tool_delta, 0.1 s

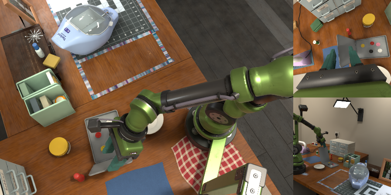R -97 705 123, -44 83 -35, -34 21 92, 41. Camera 1649, -1 92 39, 100 1 0

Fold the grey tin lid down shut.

R485490518501499503500
